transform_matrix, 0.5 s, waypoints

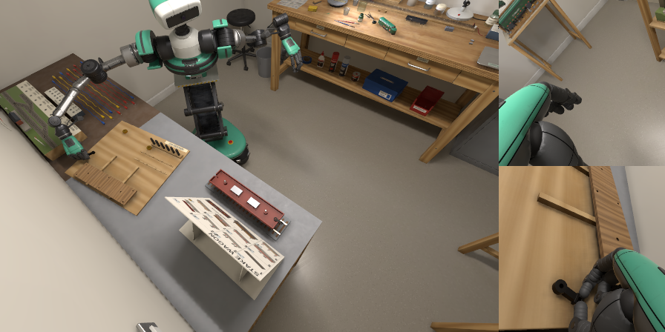R 498 -623 844, 0 0 -100, 89 45 0, 0, tips 17 35 106, 19 55 108, 7 44 68, -10 41 60, -21 40 55. L 240 539 1029, 0 0 -100, -90 -43 1, 96, tips 15 12 123, 21 -106 124, 4 -106 125, -13 -107 122, -28 -104 102. Base. Camera 1378 164 1826, -55 5 -84, 17 98 -5
right matrix: -0.452 0.892 0.002 0.498 0.892 0.452 -0.005 -0.623 -0.005 0.000 -1.000 0.844; gripper: 0.000; thumb: 0.017 0.035 0.106; index: 0.019 0.055 0.108; middle: 0.007 0.044 0.068; ring: -0.010 0.041 0.060; little: -0.021 0.040 0.055
left matrix: 0.431 -0.902 -0.004 0.240 -0.902 -0.431 -0.003 0.539 0.001 0.005 -1.000 1.029; gripper: 0.096; thumb: 0.015 0.012 0.123; index: 0.021 -0.106 0.124; middle: 0.004 -0.106 0.125; ring: -0.013 -0.107 0.122; little: -0.028 -0.104 0.102
base: 0.000 0.000 0.000

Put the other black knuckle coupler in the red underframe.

right matrix: -0.453 0.892 0.002 0.498 0.892 0.453 -0.005 -0.623 -0.005 -0.001 -1.000 0.854; thumb: 0.018 0.038 0.105; index: 0.019 0.051 0.106; middle: 0.007 0.045 0.064; ring: -0.010 0.042 0.058; little: -0.021 0.041 0.052
left matrix: 0.431 -0.902 -0.004 0.240 -0.902 -0.431 -0.004 0.539 0.001 0.005 -1.000 1.029
